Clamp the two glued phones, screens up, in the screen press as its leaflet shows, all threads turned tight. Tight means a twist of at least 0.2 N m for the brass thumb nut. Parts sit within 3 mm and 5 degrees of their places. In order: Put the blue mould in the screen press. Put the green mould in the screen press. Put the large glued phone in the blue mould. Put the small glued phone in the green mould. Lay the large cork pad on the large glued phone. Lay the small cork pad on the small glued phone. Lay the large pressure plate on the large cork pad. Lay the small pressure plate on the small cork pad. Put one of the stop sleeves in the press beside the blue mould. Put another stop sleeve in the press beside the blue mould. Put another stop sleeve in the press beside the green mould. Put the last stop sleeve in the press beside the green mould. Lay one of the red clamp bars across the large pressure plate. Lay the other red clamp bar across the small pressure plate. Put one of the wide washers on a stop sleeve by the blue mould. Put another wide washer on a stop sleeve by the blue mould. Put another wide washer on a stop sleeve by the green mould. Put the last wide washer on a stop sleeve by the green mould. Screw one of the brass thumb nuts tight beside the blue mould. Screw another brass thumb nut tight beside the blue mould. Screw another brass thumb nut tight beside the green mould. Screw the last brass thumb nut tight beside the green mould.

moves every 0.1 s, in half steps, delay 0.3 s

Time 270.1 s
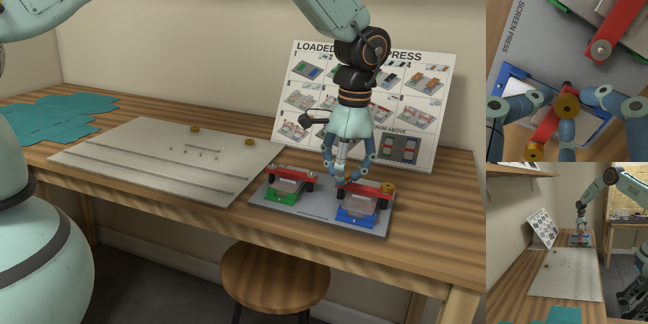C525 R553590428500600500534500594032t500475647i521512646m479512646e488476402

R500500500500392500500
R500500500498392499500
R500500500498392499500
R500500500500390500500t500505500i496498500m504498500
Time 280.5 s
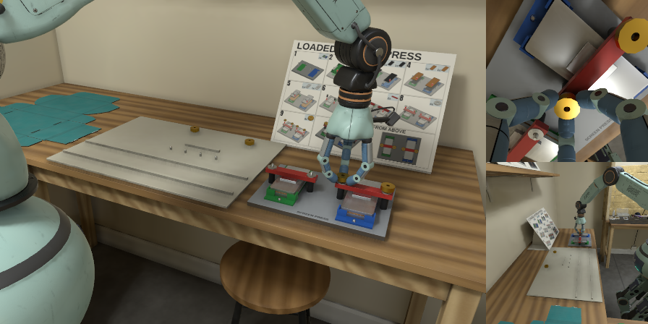C525 R553590428500600500462500408021t500482646i515510646m483509647e489476402

Rt500496500i503503500m496502500
hold
Ri502501500
R500500500500492500500t500498500i502500500
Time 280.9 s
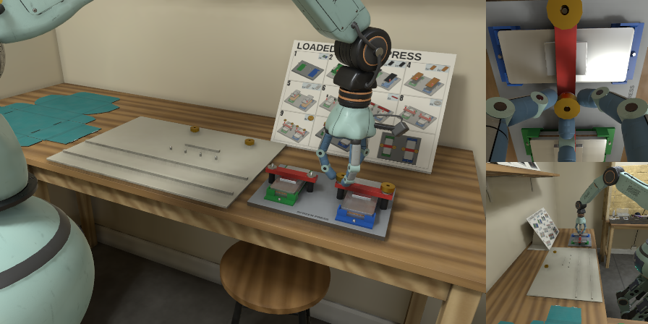C525 R553590428500600500416500446026t500479647i517511647m482510647e489476402

R500500500500454500500
R500500500500414500500
R500500500500394500500
R500500500500390500500i501500500
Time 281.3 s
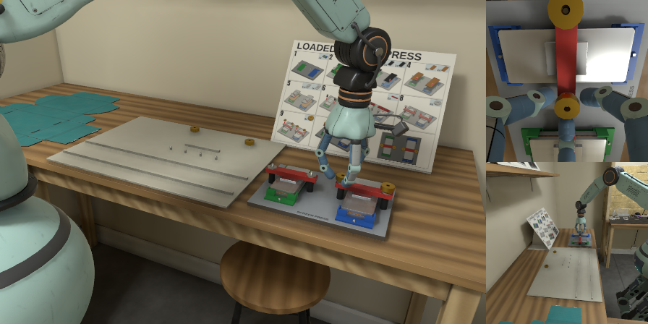C525 R553590428500600500420500440032t500476647i520513647m479512647e489476402

R500500500500388500500
R500500500500390500500
R498500499500390500500
R498500499500390500500
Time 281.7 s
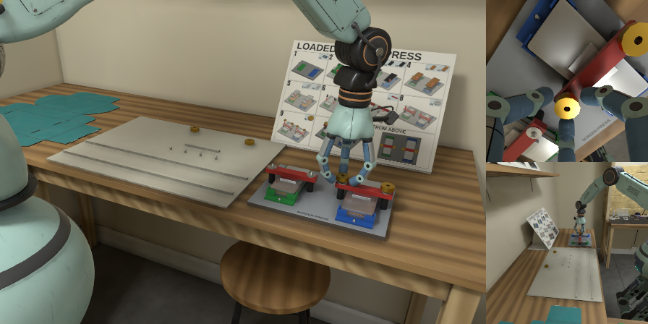C525 R553590428500600500485500401033t500476647i521512647m479512647e489476402

R500500500500388500500
R502500501500388500500
R500500500500392500500
R500500500498388499500
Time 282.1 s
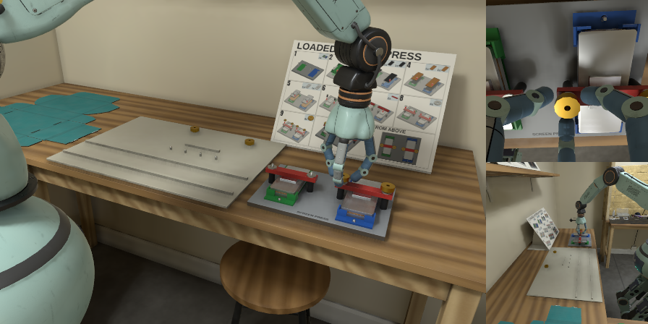C525 R553590428499600500563500423033t500476647i521513647m479512647e489476402

R500500500499390497500
R500500500500390500500
R500500500500388500500
R500500500500388500500
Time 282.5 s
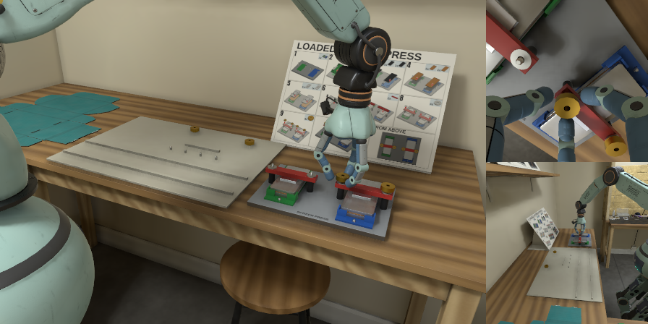C525 R553590428500600499600500494033t500476647i521513647m479512647e489476402

R500500500500390500500
R500500500498388499500
R500500500498390499500
R500500500500390500500
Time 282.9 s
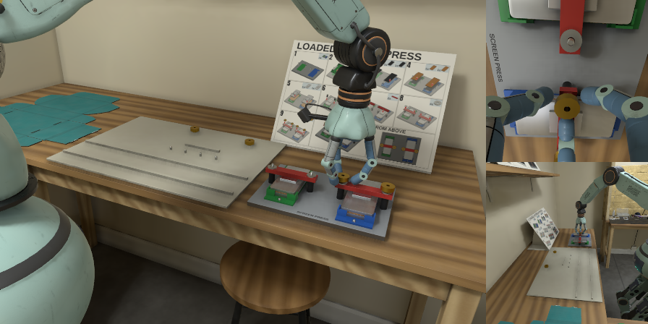C525 R553590428500600500572500570033t500476647i521513647m479512647e488476402

R500500500500390500500
R500500500498390499500
R500500500498390499500
R500500500500390500500
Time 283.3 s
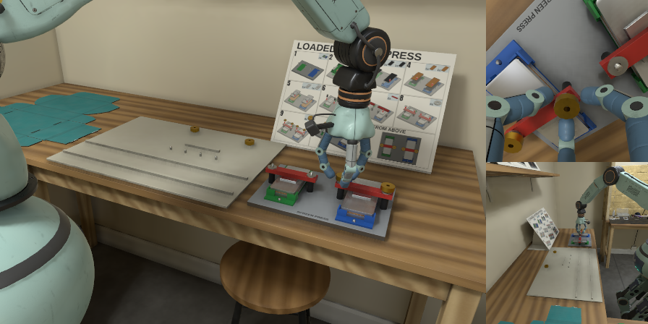C525 R553590428500600500497500600033t500476647i521513647m479512647e489476402

R500500500500390500500
R500500500498392499500t500505500i496497500m506497500
R500500500498388499500
R500500500500396500500t500505500i495497500
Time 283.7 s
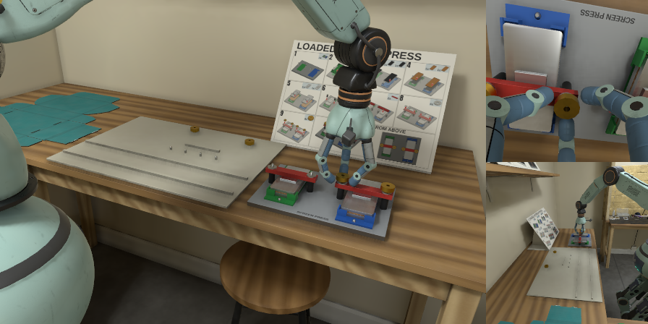C525 R553590428500600500425500566033t500476647i521513647m479512647e489476402

R500500500500436500500t500505500i495497500m502499499
R500500500500478500500t500500499i495497500
Rt500503498i496497498m507497497
R500502500500508500500t500507497i492495495m512494495
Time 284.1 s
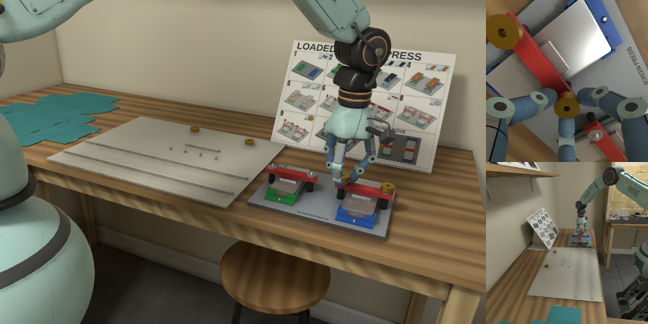C525 R553590428500600500400500495025t500480647i518510647m482509648e489476402

R500502500500546500500t500509496i491494494m513494494
R500500500500586500500t500508497
R501500498500608500500m511493495
R501500498500610500500t500509496i489495494m512492494
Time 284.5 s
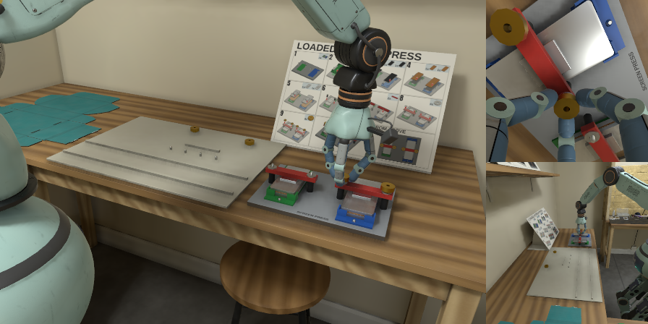C525 R553591428500600500400500497022t500481646i516509647m484509647e489476402

R500500500500612500500t500510496i487494494m513491493
R500500500500612500500t500511495i486493493m514490492
R500498500502612501500
R500498500502612501500
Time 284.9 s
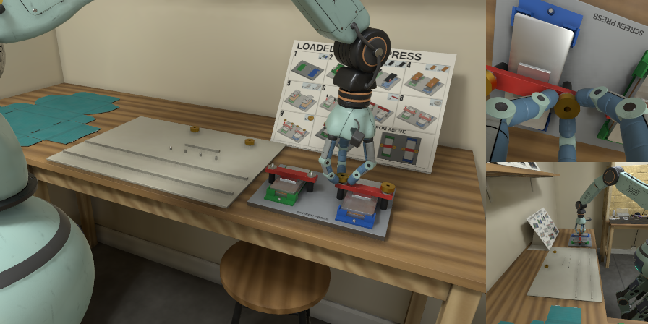C525 R553591428500600500427500568022t500481646i517509646m484510647e489476402

R500500500500612500500
R500500500500612500500
R500498500500610500500
R500498500502610501500
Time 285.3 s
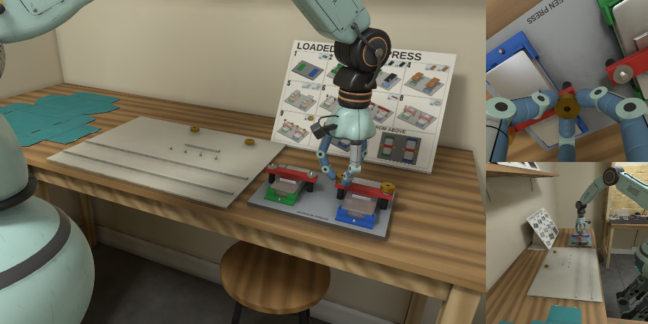C525 R553591428500600500502500600021t500482646i516509646m484509647e489476402

R500500500502612501500
R500498500500612500500
R500498500500612500500
R500498500500612500500
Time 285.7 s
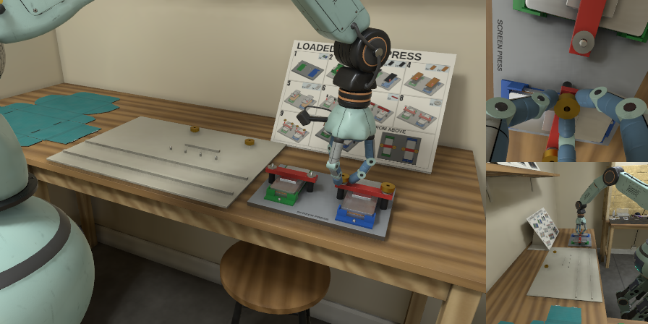C525 R553591428500600500575500567021t500482646i516509646m484509647e489476402

R500498500502610501500
R500500500503608499500
R500498500500610500500
R500498500500612500500
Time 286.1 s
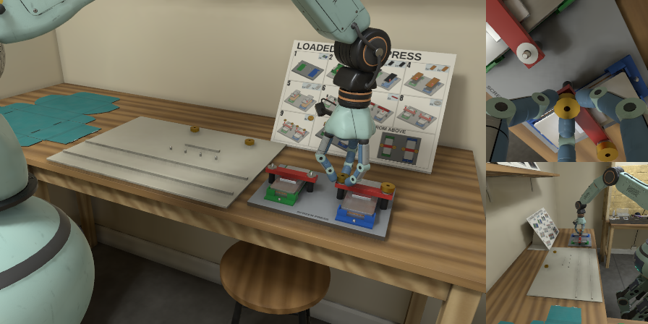C525 R553591428500600499599500490021t500481646i516509646m484509647e489477402

R500500500500612500500
R500498500500610500500
R500498500500610500500
R500498500500612500500
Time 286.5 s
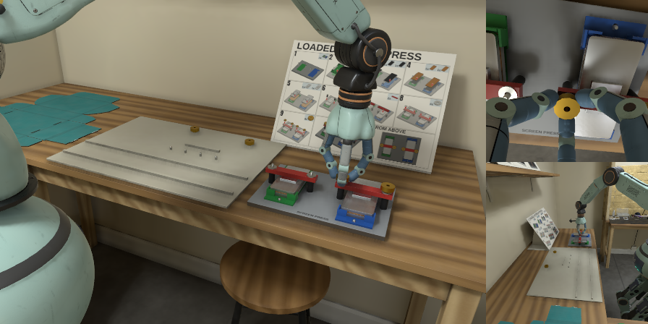C525 R553591428500600500560500420021t500481646i516509646m484509647e489477402

R500498500500610500500
R500498500501612498500t500508497i489495495m510492495
R500498500501610498500t500503499i496498498m504497498
R500498500500604500500t500499500i501500500m499501500
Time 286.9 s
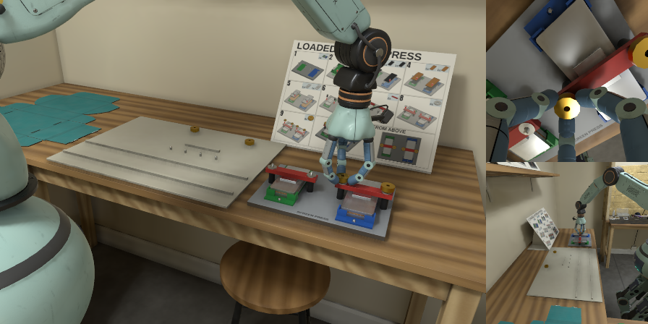C525 R553591428499600500481500402021t500481646i516509646m484509647e489477402

R500498500500566500500t500497500i503502500m497502500
R500500500500524500500t500496500i504502500m496502500
hold
Rm497501500
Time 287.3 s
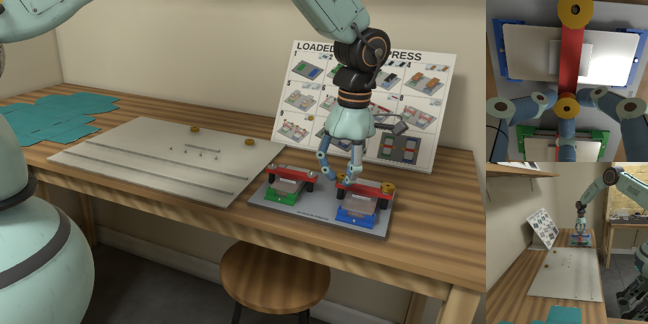C525 R553591428500600500419500442024t500480647i518509647m483510647e489476402

R500500500500492500500i501501500
R500500500500454500500t500499500
R500500500500414500500
R500500500500396500500
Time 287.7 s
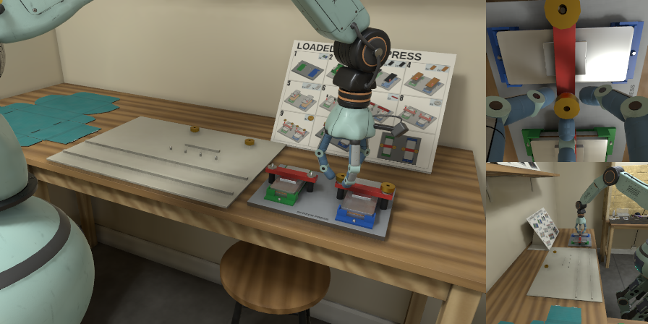C525 R553591428500600500417500445031t500477647i521511647m479512647e489476402

R500500500500390500500
R500500500500392500500
R500500500498388499500
R500500500498390499500
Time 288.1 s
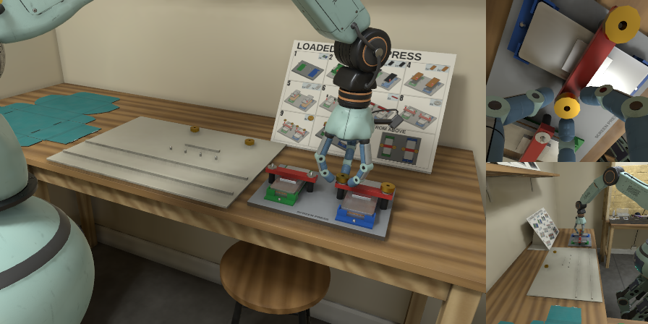C525 R553591428500600500464500407033t500476647i521512646m479512647e489476402

R500500500500392500500
R500500500500390500500
R501500498500390500500
R500500500500390500500
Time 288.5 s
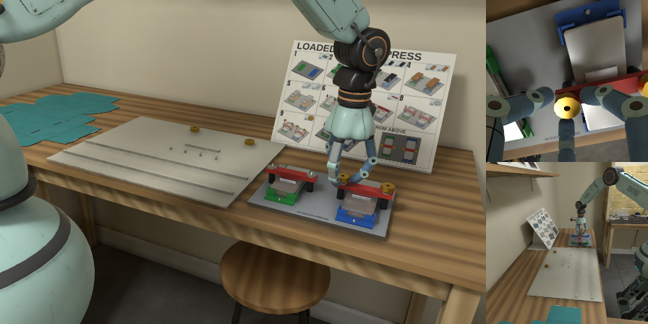C525 R553591428500600500544500410033t500476647i521512646m479512647e489476402

R500500500500388500500
R500500500498390499500
R500500500498392499500
R500500500500390500500
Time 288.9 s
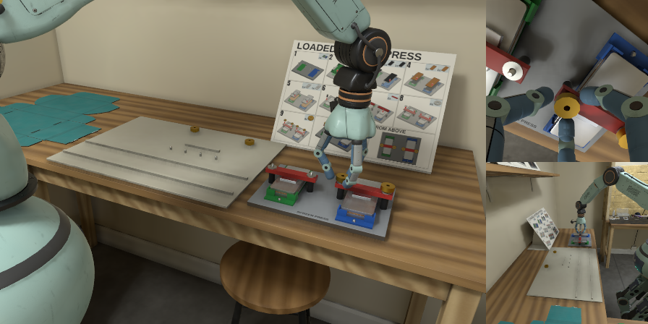C525 R553591428500600500596500472033t500476647i521512646m479512647e489476402

R500500500500390500500
R500500500500392500500
R500500500498388499500
R500500500498388499500
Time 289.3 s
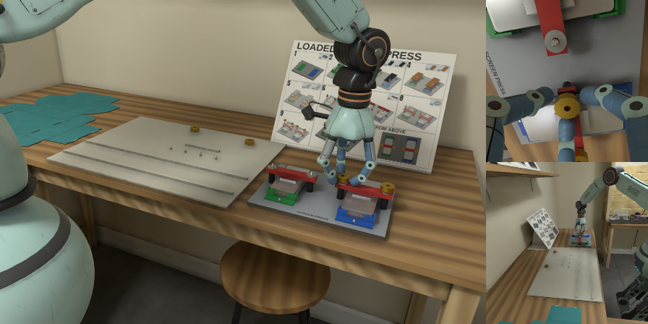C525 R553591428500600500586500551033t500476647i521512646m479512647e489476402

R500500500500390500500
R500500500500390500500
R500500500498392499500
R500500500498390499500
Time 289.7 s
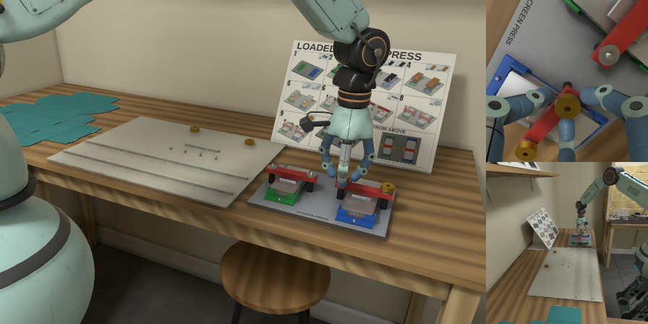C525 R553591428500600500521500598033t500476647i521512646m479512647e488476402

R500500500498388499500
R500502500500390500500
R500500500500388500500t500505500i496498500m505497500
R500500500498388499500
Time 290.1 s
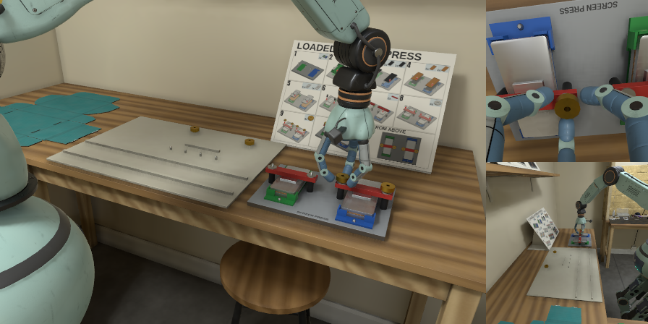C525 R553591428500600500443500582033t500476647i521512646m479512647e489476402

R500500500498398499500t500505500i496498500m506497500
R500500500500436500500t500505500i496498500m506497499
R500500500t500501500i499500500m503500499
Rt500505497i494496497m508497496
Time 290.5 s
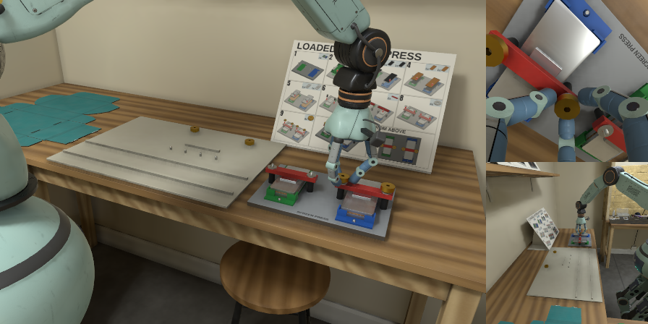C525 R553591428500600500401500514026t500480647i518510647m482510647e489476402

R500500500500508500500t500508495i490493494m513494493
R500500500500542500500t500511494i486491492m517492491
R500500500500578500500t500507497i491495496m512495495
R498500499500598500500i490496496
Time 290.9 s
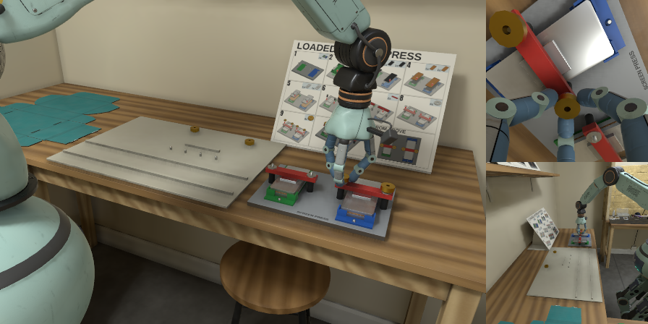C525 R553591428500600500400500496023t500481647i517510647m482509647e489476402

R498498499500600500500t500508497i488496495m512494494
R500498500502598501500t500509496i487495494m514493493
R500500500502598501500t500510496i486494493m515492492
R500500500500602500500
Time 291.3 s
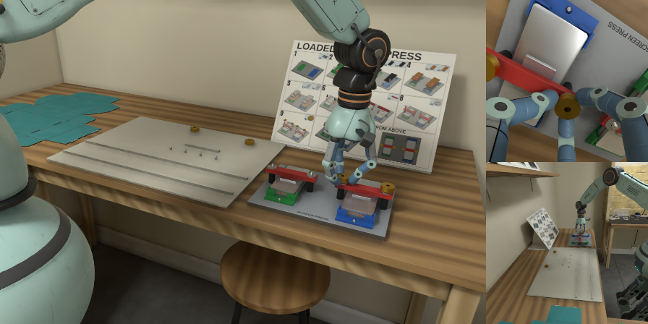C525 R553591428500600500414500552022t500481646i517509646m483509647e489476402

R500498500500600500500
R499498502500600500500i485494493
R500498500502600501500
R500498500502600501500
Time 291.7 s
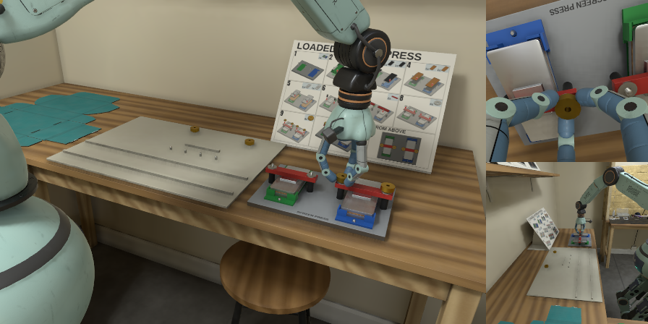C525 R553591428500600500472500596022t500482646i517509646m483508647e489476402

R500500500500602500500
R499500502500600500500
R500498500500600500500
R500498500502600501500
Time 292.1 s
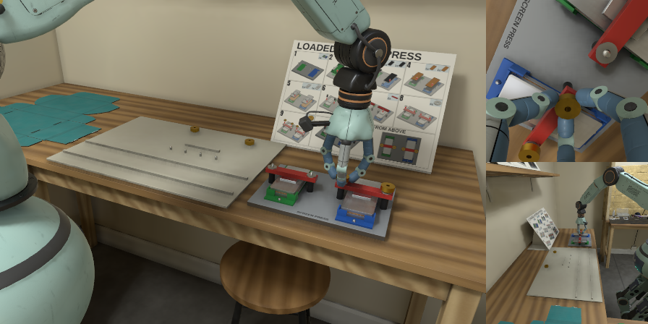C525 R553591428500600500545500589022t500482646i517509646m483508647e489476402

R502498501502602501500
R502498501500600500500
R500498500500602500500t500506497i490497496m509496496
R500500500500600500500t500502499i496499499m503498499
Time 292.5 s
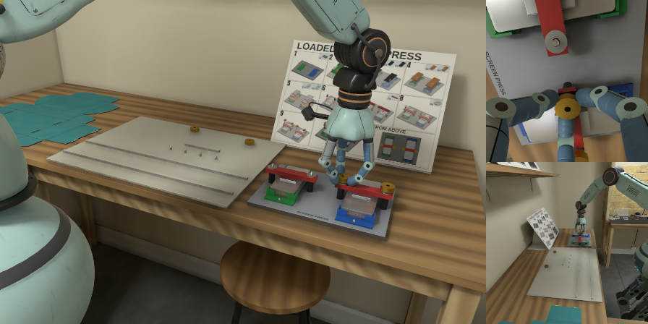C525 R553591428500600500594500535022t500482646i517509646m483508647e489477402

R500500500500594500500t500499500i501501500m498499500
R500498500500560500500t500497500i503502500m496500500
Rt500496500i504503500m495500500
R500500500
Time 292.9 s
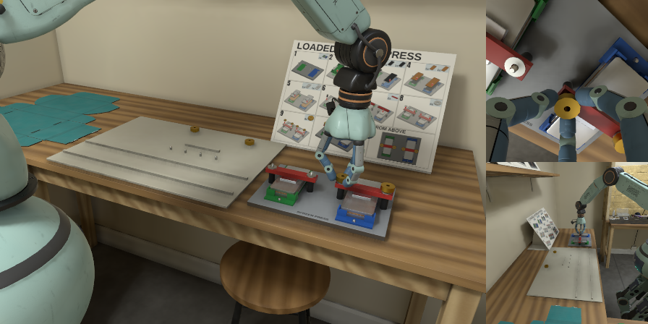C525 R553591428499600500592500461023t500481646i518508646m484510647e489477402

Ri501502500m497502500
R500502500500496500500t500499500
R500500500500474500500m499501500
R500500500500456500500t500499500i500501500m500501500
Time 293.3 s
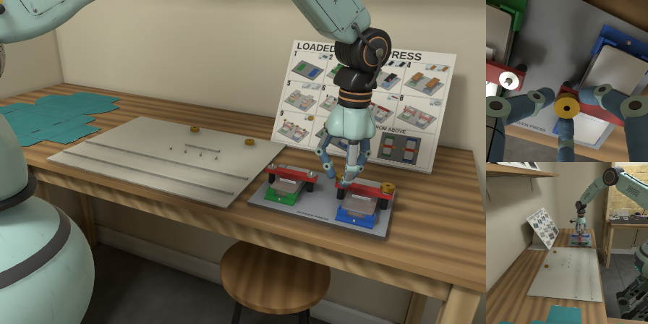C525 R553591428500600500584500446031t500477646i521511646m480510647e489477402

R500500500500466500500
hold
R500500500500498500500
Rt500505500i496498500m505497500
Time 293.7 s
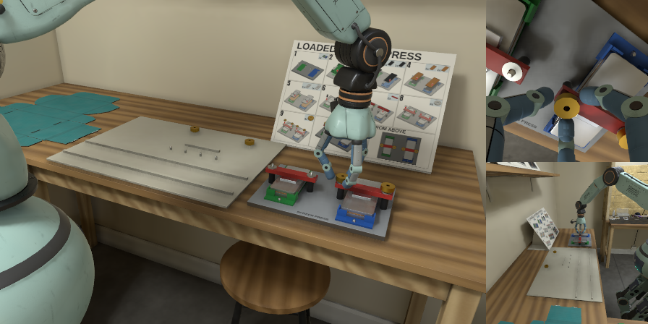C525 R553591428500600500593500464033t500476646i521512646m478512647e489477402

hold
Rt500505500m505497500
Rt500505500i496497500m505497500
Rt500499500i496497500m501500499
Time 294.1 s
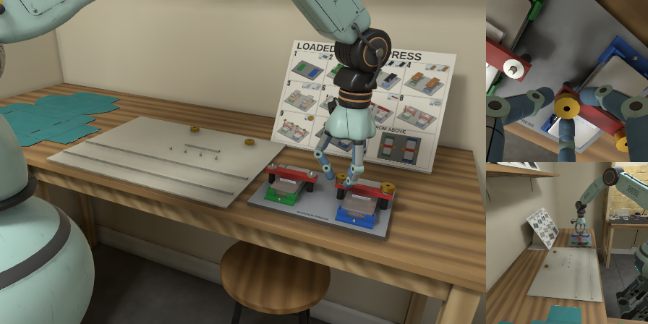C525 R553591428500600500594500467030t500478647i520512647m480511647e489477402

Rt500501500i499499500m502499499
Rt500513493i485491491m517490490
Rt500523488i474485482m528484481
R500500500500502500500t500524487i473484481m529483480
R500500500500512500500
R500498500500526500500t500522488
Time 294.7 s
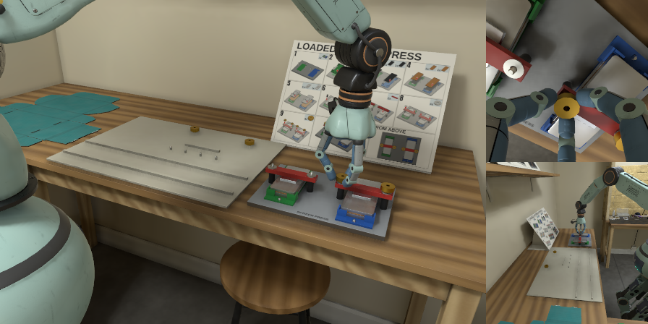C525 R553591428500600500594500467022t500481647i516509647m484509647e489477402

R500498500500538500500
R500498500501544498500i472486481m526483481
R500498500501548498500
R502498501500548500500
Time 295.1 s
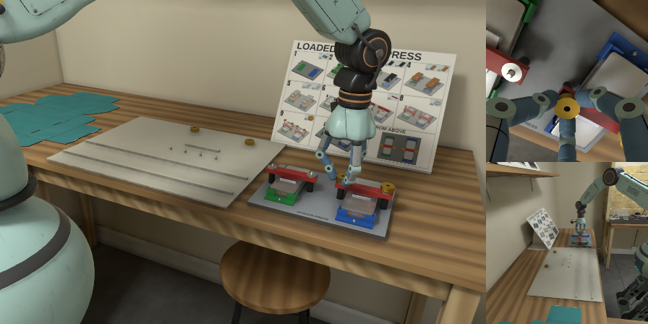C525 R553591428499600500590500457020t500482646i516508646m486509646e489477402

R502498501500548500500t500524486i470487479m527481479
R502498501500548500500t500526484i467485475m530479475
R502498501500546500500t500529482i464484472m532477472
R502498501500548500500t500530480i462483469m534476469
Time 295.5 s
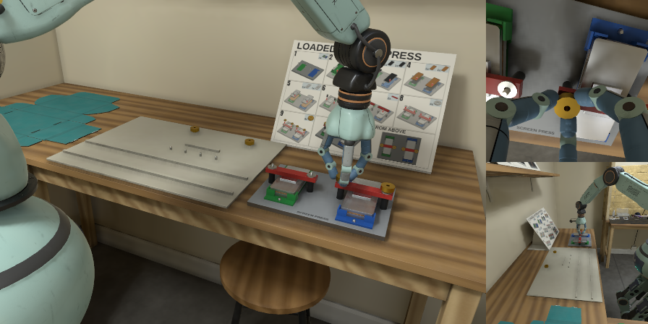C525 R553591428500600500571500429020t500482646i517507646m486510646e489477402

R502498501500548500500t500530481
R502498501500546500500
R500498500501540498500
R501498498501532498500i462484469m533474469
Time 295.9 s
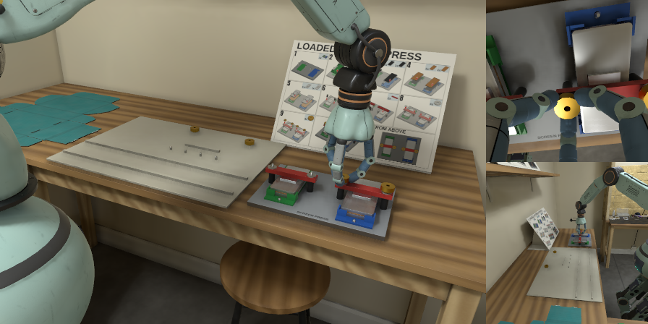C525 R553591428500600500541500409019t500482646i517507646m486510646e489477402

R503498499500528500500
R503498499500526500500
R503498499500528500500
R503498499500528500500i461485469m531473470
